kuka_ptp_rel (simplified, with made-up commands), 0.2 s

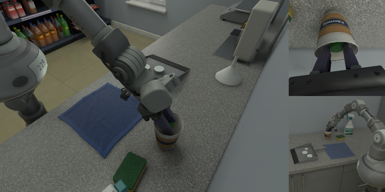R joints 39 65 8 71 -1 13 -12, 635 -392 1016, 48 -22 -85, 42 91 0, 32. Torso joints 313. Camera 520 -688 1440, 10 71 -70, 99 -14 0

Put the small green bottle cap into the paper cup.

PTP_REL {A1 -0.01, A2 0.10, A3 0.00, A4 -0.16, A5 0.00, A6 0.06, A7 0.00}
GRIP(46.6)
